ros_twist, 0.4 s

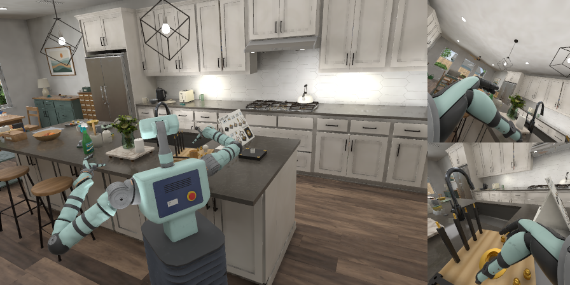R 657 -478 159, 58 51 -64, 66 -75 0, 57, tips 13 -9 104, 13 85 105, 5 36 63. L 441 246 261, 53 -84 -6, -78 -47 -42, 81, tips 13 10 103, 18 -89 104, 3 -89 105. Base. Camera -1102 450 786, 81 -50 -31, -54 -84 -6

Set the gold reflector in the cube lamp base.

right_twist: {linear: {x: 0.035, y: -0.059, z: -0.112}, angular: {x: 0.02, y: -0.03, z: 0.04}}
right_gripper: {position: 0.050}
right_thumb: {thumb_x: 0.000, thumb_y: 0.008, thumb_z: 0.000}
right_index: {index_x: 0.000, index_y: -0.006, index_z: -0.001}
right_middle: {middle_x: 0.000, middle_y: 0.000, middle_z: 0.000}
left_twist: {linear: {x: 0.000, y: 0.000, z: 0.000}, angular: {x: 0.00, y: 0.00, z: 0.00}}
left_gripper: {position: 0.081}
left_thumb: {thumb_x: 0.000, thumb_y: 0.000, thumb_z: 0.000}
left_index: {index_x: 0.000, index_y: 0.000, index_z: 0.000}
left_middle: {middle_x: 0.000, middle_y: 0.000, middle_z: 0.000}
cmd_vel: {linear: {x: 0.000, y: 0.000}, angular: {z: 0.000}}
